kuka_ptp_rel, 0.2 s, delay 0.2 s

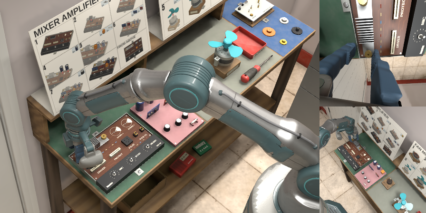R joints -22 61 72 0 47 -44, 657 256 24, -1 -1 -100, -92 40 0, 44. Torso joints 249. Base. Camera -42 876 1429, 36 -52 -77, -76 -64 8

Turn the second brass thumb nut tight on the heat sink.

PTP_REL {A1 -0.63, A2 1.27, A3 -2.83, A4 0.00, A5 1.61, A6 0.62}
